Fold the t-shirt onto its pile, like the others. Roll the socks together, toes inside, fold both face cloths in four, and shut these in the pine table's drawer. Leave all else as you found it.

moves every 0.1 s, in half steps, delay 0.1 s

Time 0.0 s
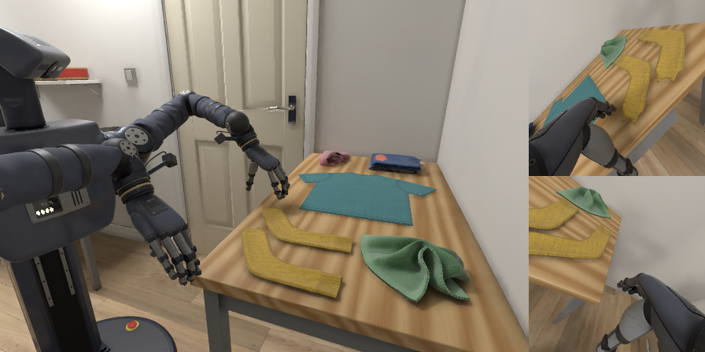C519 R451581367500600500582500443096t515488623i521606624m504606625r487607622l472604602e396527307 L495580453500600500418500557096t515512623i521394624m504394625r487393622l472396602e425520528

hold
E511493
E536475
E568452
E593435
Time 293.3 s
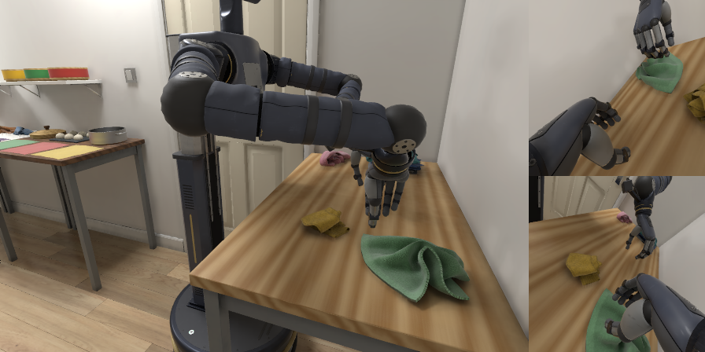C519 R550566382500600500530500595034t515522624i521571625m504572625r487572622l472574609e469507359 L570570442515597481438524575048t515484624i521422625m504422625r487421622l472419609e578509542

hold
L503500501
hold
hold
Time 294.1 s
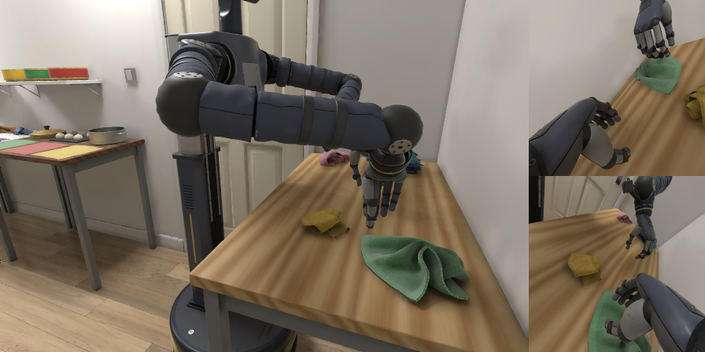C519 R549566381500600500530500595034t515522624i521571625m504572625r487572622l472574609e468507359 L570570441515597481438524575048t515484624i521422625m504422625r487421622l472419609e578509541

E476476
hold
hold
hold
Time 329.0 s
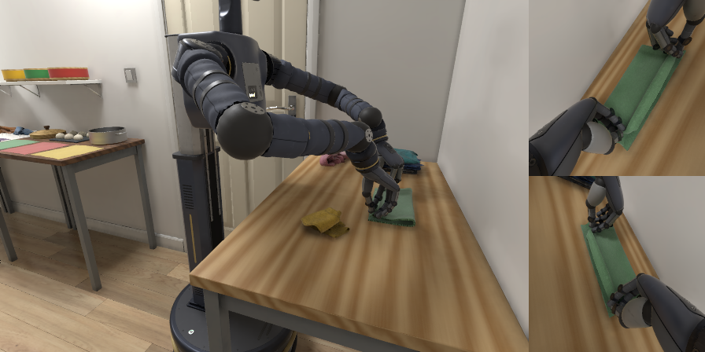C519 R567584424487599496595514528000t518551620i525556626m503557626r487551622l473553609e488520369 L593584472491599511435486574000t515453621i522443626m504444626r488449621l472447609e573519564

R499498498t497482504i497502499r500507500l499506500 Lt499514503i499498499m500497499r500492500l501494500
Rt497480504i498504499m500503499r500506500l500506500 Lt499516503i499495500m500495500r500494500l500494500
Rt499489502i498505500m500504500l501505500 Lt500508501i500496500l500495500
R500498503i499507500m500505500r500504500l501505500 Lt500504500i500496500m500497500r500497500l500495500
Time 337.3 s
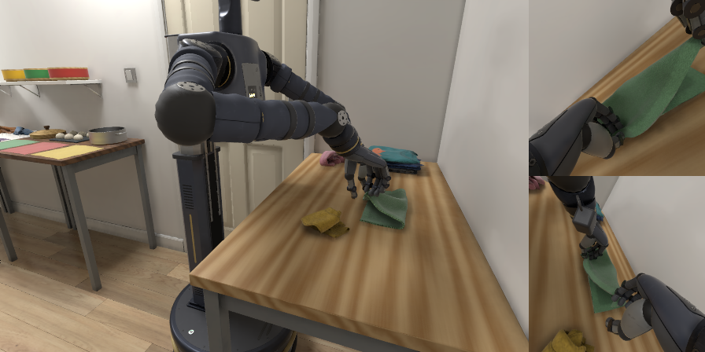C519 R557567418506600502592493539029t515525625i521569625m504569626r487570622l473572609e467511360 L579586460502600499408502539003t516459622i521441624m504440624r488442621l473439609e567535551

Ri499499500m500501499 L504504499t500494498i500504499r500501500l500501500
L506506498t500493498i500504499m500501500r500501500l500502500
L504506499500500500500r500501500
hold
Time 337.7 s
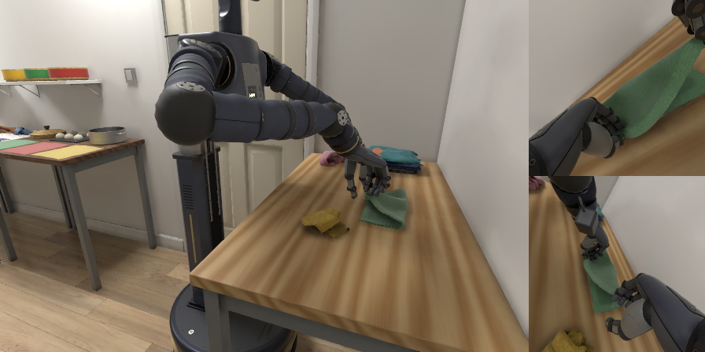C519 R557567418506600502592493539029t515525625i521569626m504569625r487570622l473572609e467511360 L580586460502600499408502539002t516459622i521443624m504441623r488443621l473441609e568535551

Lt500492497m500501500r500501500
L503506500i500505498
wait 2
L503496500500502500500
Rm500500501 L507490502500506500500i499505499
Ri500499499 L507486502500506500500
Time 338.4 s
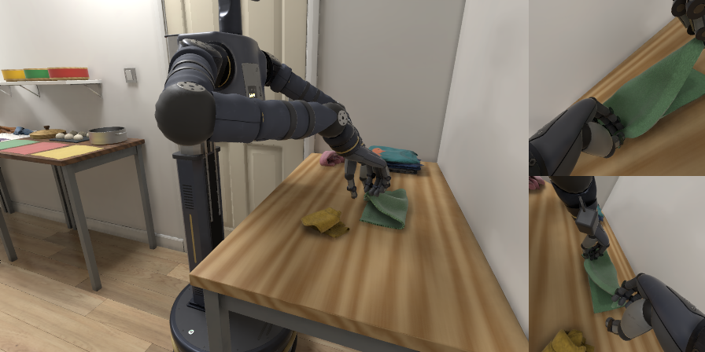C519 R557567418506600502592493539030t515525625i521569626m504570625r487570622l473572609e467511360 L580586460503600499408503539002t516459622i521442624m504442624r488444621l473442609e568534551

L507480502500506500500
L507478502500506500500l500501500
L506480500499506498500m500502500
L503490500
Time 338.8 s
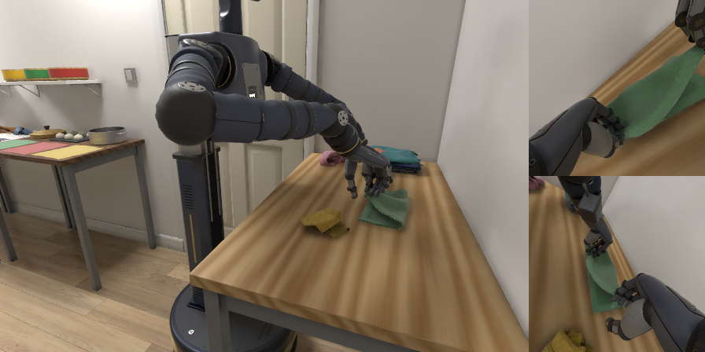C519 R557567418506600502592493539029t515525625i521569625m504569626r487570622l473572609e467511360 L582582461503600499410503544002t516459622i521442625m504442624r488444621l473442609e569532553

Lr500501500
Li500506498
Rm500501500 Lt501492497
R503500500 L501498502500502500500
R512500498500502500500i499500501 L511488501500506500500
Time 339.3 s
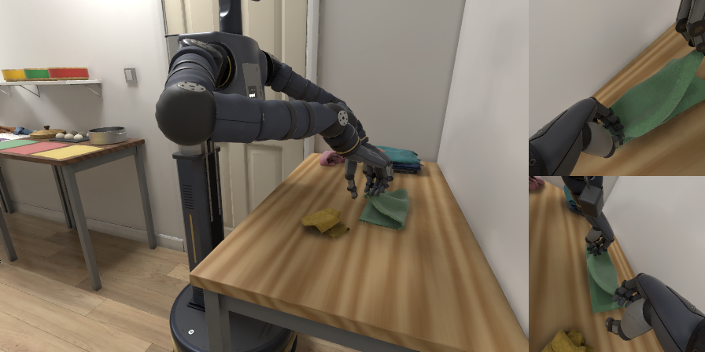C519 R557567418506600502592493539029t515525625i521569625m504569625r487570622l473572609e467511360 L582581461503600499411504545002t516459622i521442625m504442624r488445621l472443609e569532553

R521498498500506500500 L521476500500508500500
R526498497500508500500 L528470500499510498500
R527498495500508500500 L528470500499512498500
R527498495500508500500 L526472499499510498500
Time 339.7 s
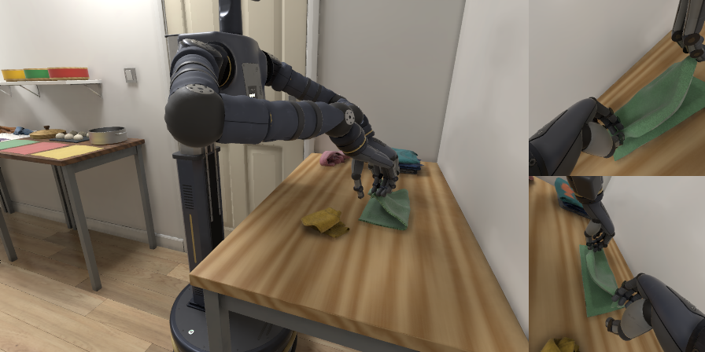C519 R561567417506600502594493535030t515525625i521569626m504570626r487570622l473572609e470512361 L587576461504600498414504551002t516459622i521442625m504442624r488445621l472443609e571528555

R526498497500506500500 L527472501499510498500
R523500493500506500500m501500499 L530480498500508500500e509476508
R522502492i500499499 L532488494500506500500
R522502489499504498500m501499499 L533494493499506498500
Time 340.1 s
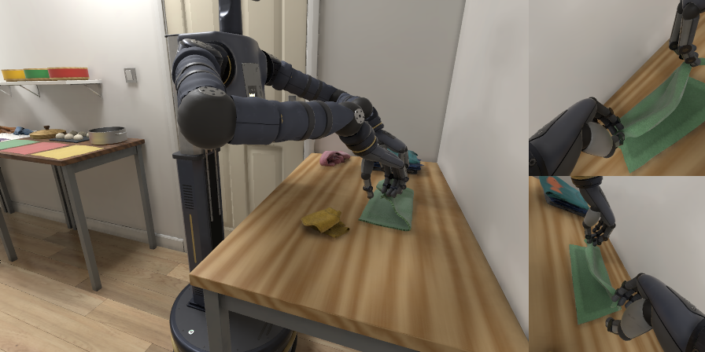C519 R567567416506600502595494530030t515525625i521569626m504570625r487570622l473572609e475513362 L593571460504600497418505557002t516459622i521442625m504443624r488445621l472443609e572524557

R522500489 L533494493499506498500
R522500492502504499500 L532494494499506498500
R522502492 L532492494499506498500
R521502490500504500500 L532492494
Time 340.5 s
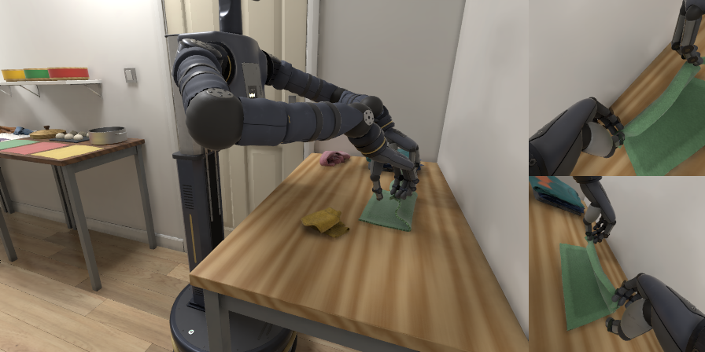C519 R572568414507600502596493528029t515525625i521568625m504569625r487570622l473572609e477514363 L601569459505600496421506561001t516459622i521442625m504443624r488445621l472443609e573522557

R522500489i500501501m500500501 L532492494500504500500
R522500489499504498500 L532494494499506498500
R522502492500504500500 L532494494499506498500
R519506492m500499500 L526500494
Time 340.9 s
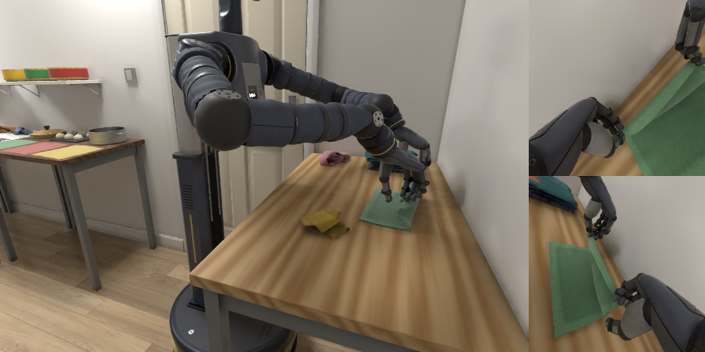C519 R577568411507600502597493525030t515525625i521569626m504570626r487570622l473572609e480514364 L608568457505600496423507563001t516459622i521442625m504443624r488445621l472443609e574520555

R516508491 L519508492
R514512491 L514512491
R514512491i500501499m500498500 L513510494
L507506496
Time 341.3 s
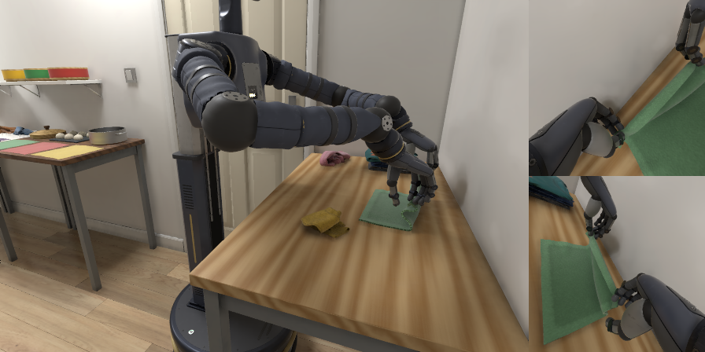C519 R580570409506600502597493525030t515525625i521569626m504570626r487570622l473572609e483515365 L612570455505600496423507564001t516459622i521442625m504443624r488445621l472443609e574520553

hold
R500500500i499501500
Rm501499499
hold
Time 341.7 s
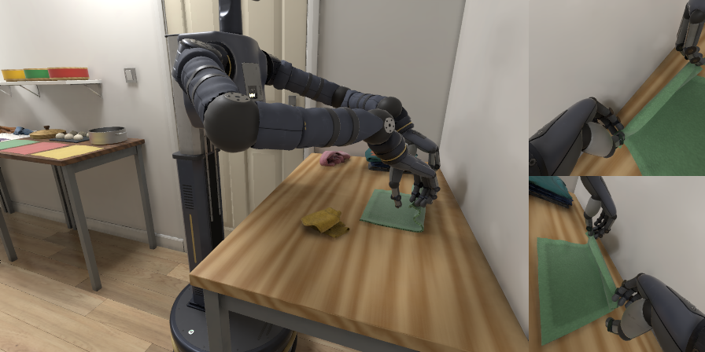C519 R581571409507600502597493525030t515525625i521569625m504569626r487570622l473572609e484515366 L613570455505600496423507564001t516459622i521442625m504443624r488445621l472443609e574520552

hold
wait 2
Ri500500501m500498499
hold
R490496506498498501500 L491496508501502502500
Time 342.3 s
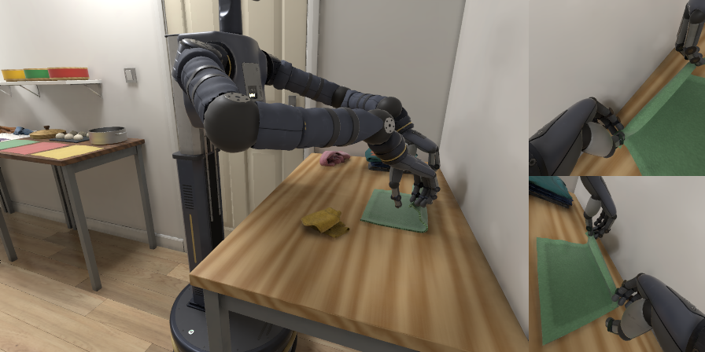C519 R581571409507600502597493525030t515525625i521569625m504569625r487570622l473572609e484516366 L613570455505600496423507564001t516459622i521442625m504443624r488445621l472443609e574520552

R476490515498494501500 L474490516503504503500e503488519
R469486519498492504500 L466486521503504503500e502486524
R467486520498492504500 L465488524503504503500
R470494517498492504500m500499500 L467496520504504505500
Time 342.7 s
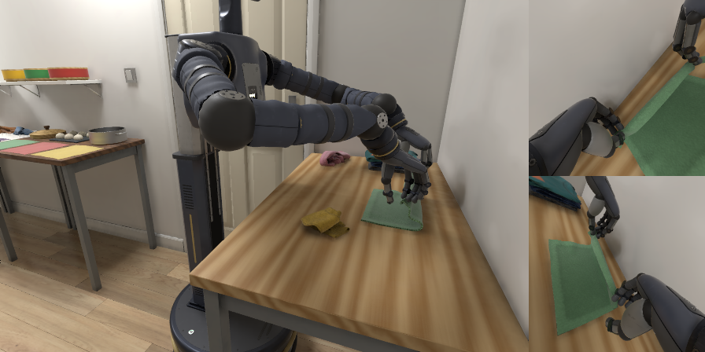C519 R576568412505600501596495529029t515525625i521569626m504569625r487570622l473572609e482515364 L607568459503600497425504566001t516459622i521442625m504443624r488445621l472443609e575519556

R475506513498490507500e496490495 L472506516505502506500
R476512512496490508500 L475512513505500506500
R475510513496492508500i500500499 L475512513505500506500
R473510515498492507500 L475512513505500506500
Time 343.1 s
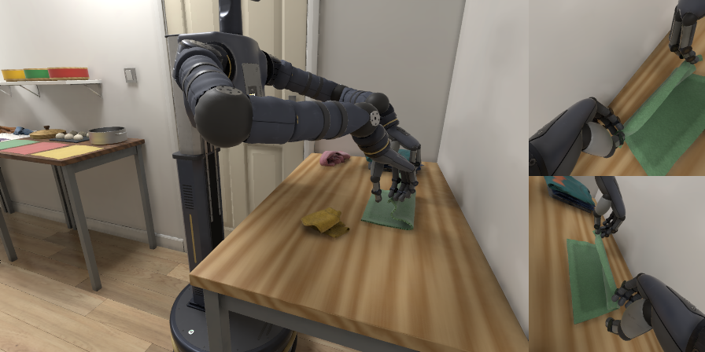C519 R570570415500600499593500536029t515525625i521569626m504569625r487570622l473572609e481513364 L601569462499600500426499567001t516459622i521442625m504443624r488445621l472443609e574519559

R475512513498490507500 L475512513505500506500
R478514514498490507500 L476514515505500506500
R481516511498492507500i499500500 L479518512505500506500
R481520511497492505500 L479522510504500505500
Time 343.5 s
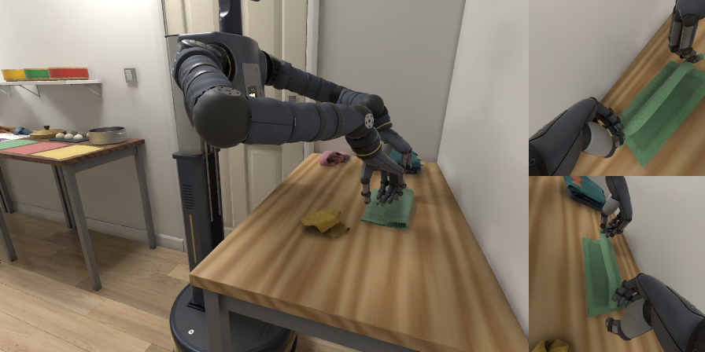C519 R565572418495600497591506542029t515525625i521569625m504569625r487570622l473572609e480513363 L595572466495600504426493567001t516459622i521442625m504443624r488445621l472443609e573520561

R481520511497490505500 L479522510504500505500
R479520510497490505500 L479520512504500505500
R479520510497492505500m500500501 L479520512504500505500
R486518509500494503500m500501500 L485520507
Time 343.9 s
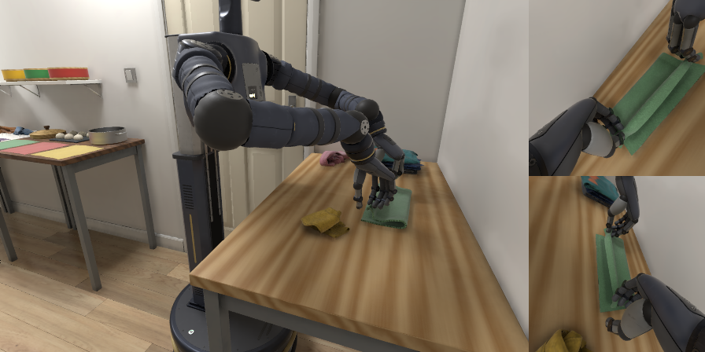C519 R560577420491599494587511548029t515525625i521570625m504569625r487570622l473572609e480514364 L591577468491599507426489566001t516459622i521442625m504443624r488445621l472443609e572521562

R494518502500494500500 L494516502
R499518498502494499500 L498514501499500498500
R500516497503496497500i500499501 L500514500497500497500
R500516497503496497500 L500516500497500497500e498502504
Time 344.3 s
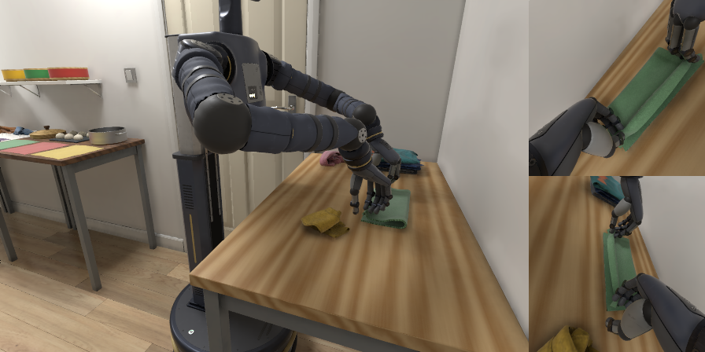C519 R559581421491599494585510552030t515525625i521570625m504569625r487570622l473572609e480516364 L589581469492599507426489566001t516459622i521442625m504443624r488445621l472443609e571523563

R499516498500496497500 L498514501497500497500
R500512500 L501508502
Ri500499499
L500500500
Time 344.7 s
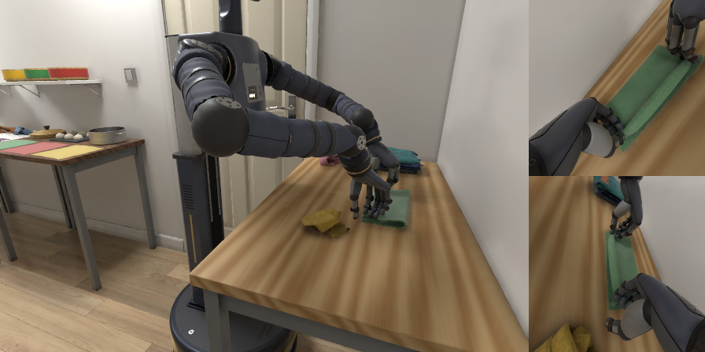C519 R559584420493600495584509554030t515525625i521570626m504569625r487570622l473572609e479517364 L589583469493600506426491566001t516459622i521442625m504443624r488445621l472443609e571524563

hold
L500500500
Ri500499500m501500501 L500504500
L500510500
L500510500
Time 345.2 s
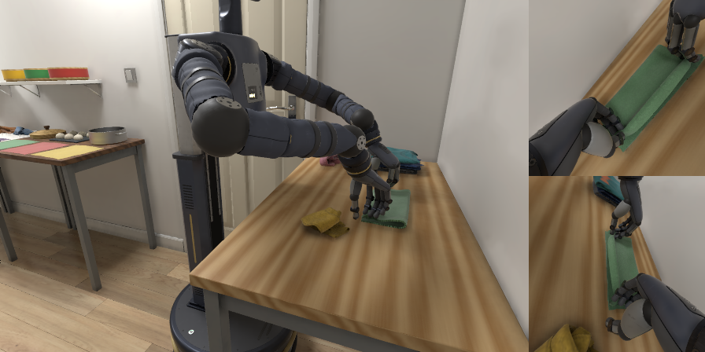C519 R559584420493600495584509554029t515525625i521569625m504569625r487570622l473572609e479517364 L589584469493600506426491566001t516459622i521442625m504443624r488445621l472443609e571524563

hold
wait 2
L500502500
Rm499500500 L500504500
L500504500
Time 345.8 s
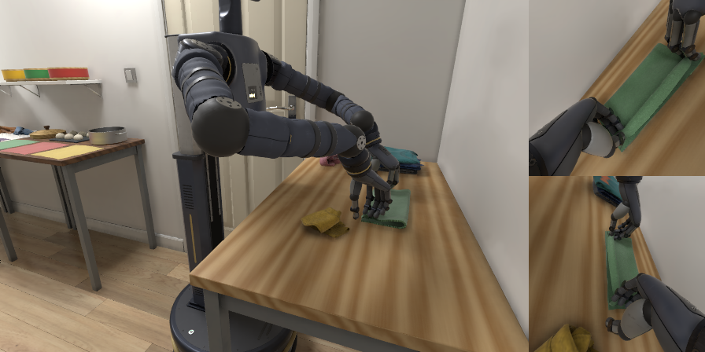C519 R559584420493600495584509554029t515525625i521569625m505569626r487570622l473572609e479517364 L589585469493600506426491566001t516459622i521442625m504443624r488445621l472443609e571525563

L501504502
L500504503
L498506501
hold
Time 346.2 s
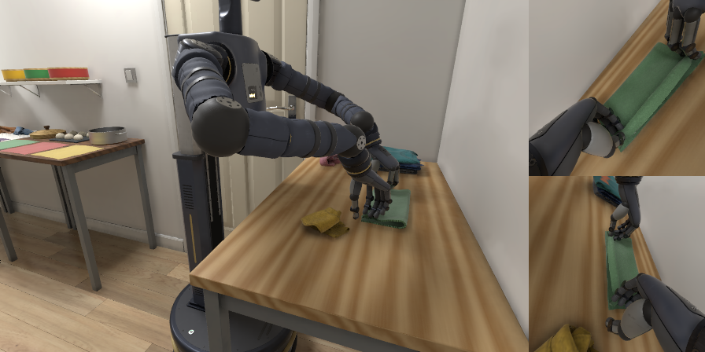C519 R559584420493600495584509554029t515525625i521569625m504569626r487570622l473572609e479517364 L589586469493600505426491567001t516459622i521442625m504443624r488445621l472443609e570525563

hold
hold
R500500497502488499500 L500506500
R500500494503478497500m501501500
R499500493503478497500m501501499 L498506501
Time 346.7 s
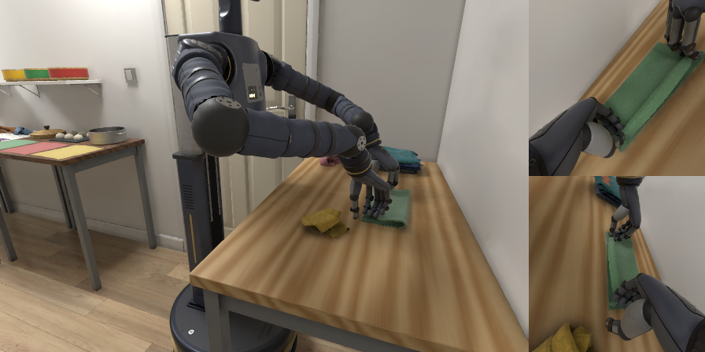C519 R559584420494600495582508557029t515525625i521569625m504569626r487570622l473572609e479517364 L589586469493600505426492567001t516459622i521442625m504443624r488445621l472443609e570526563

R499500493503478500500i500500499
R502500493503476500500
R502498493503478497500 L500508503
R498498491503484497500
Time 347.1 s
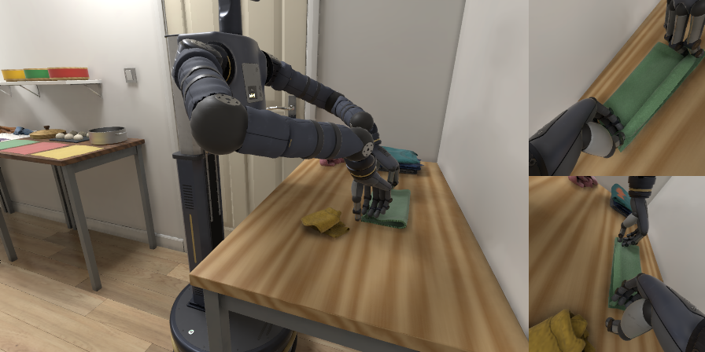C519 R559583419496600496571506571030t515525625i521570625m504570625r487570622l473572609e479516364 L589586469494600505426492567001t516459622i521442625m504443624r488445621l472443609e570526563

R497498490502490499500
R495498488502492499500i499499501
R497496490502492499500i500500501m500499501
R497496490502494499500e495492497
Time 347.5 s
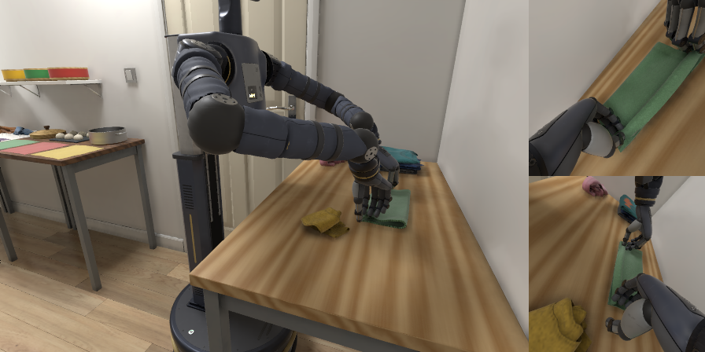C519 R558583417498600497563503577030t515525625i521569625m504570625r487570622l473572609e478516363 L589586469494600505426492567001t516459622i521443625m504443624r488445621l472443609e570526563

R498496491503494497500e495492497
R497496490504492499500
R497498490503492500500
R498498488502494499500
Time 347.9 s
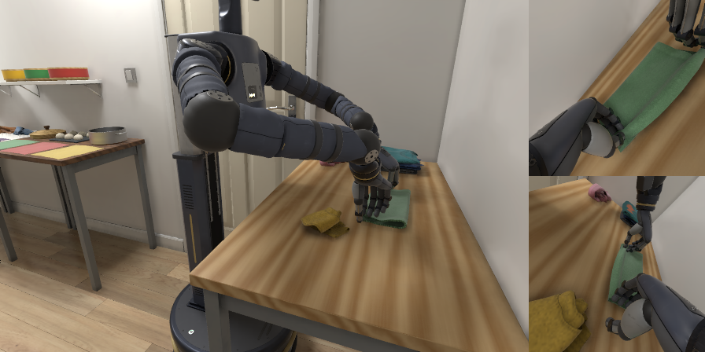C519 R558582415499600499559501581030t515525625i521569626m504569626r487570622l473572609e476515363 L589586469494600505426492567001t516459622i521442625m504443624r488445621l472443609e570525563

R498498491502494499500
R498498494
hold
hold
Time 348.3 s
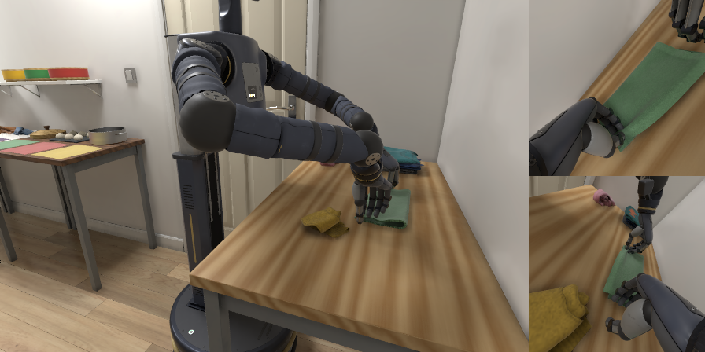C519 R557581413500600500556500583030t515525625i521569626m504569626r487570622l473572609e475515362 L589586469494600505426492567001t516459622i521442625m504443624r488445621l472443609e570525563

R501500502
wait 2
L501502502500500500500
L504496502499500498500
L506492500499500496500
L506490500
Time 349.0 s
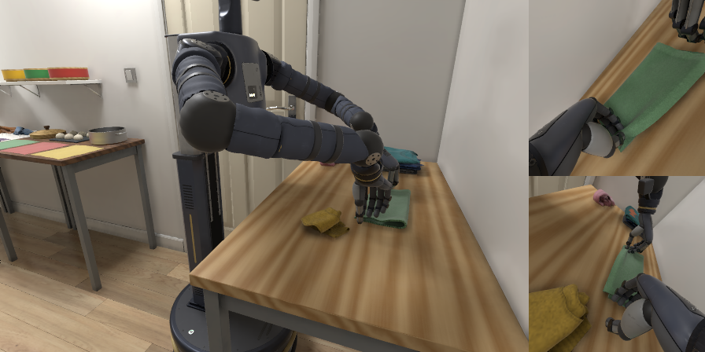C519 R557581413500600500556500583030t515525625i521569626m504569626r487570622l473572609e475515362 L589586469494600505426492567001t516459622i521442625m504443624r488445621l472443609e570525564

R503496497502498499500 L504492499499500498500
R505492493
R505492493503498497500 Lt500495499i500504499m500500501r500499500l500499500
R506490495503498497500 L500498500t499504501i500499500m500497501r500494501l500495500
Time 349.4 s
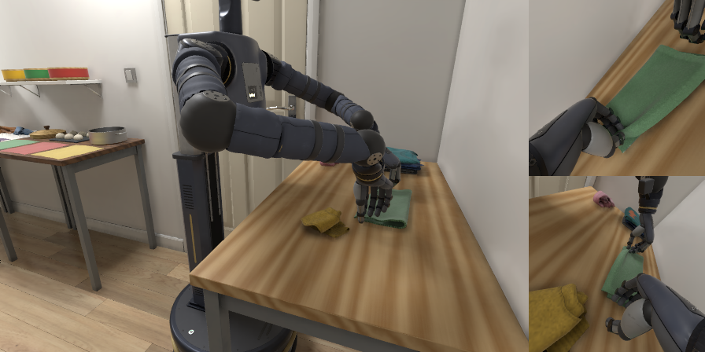C519 R558581412500600501555499584030t515525625i521569626m504569626r487570622l473572609e475514362 L590584469496600504426494567001t516459622i521442625m504443624r488445621l472443609e570525564

R506492495503498497500 Lt499509502i500496501m500495501r500492500l500493500
R508492494 L502498499t499510502i500495501r500493500l500493500
R505492493502498499500 Lt499511501i500493500m500494500r500493500l500493500
R505490493503496497500 L502498499t500505500i500497500m500497500r500497500l500496500
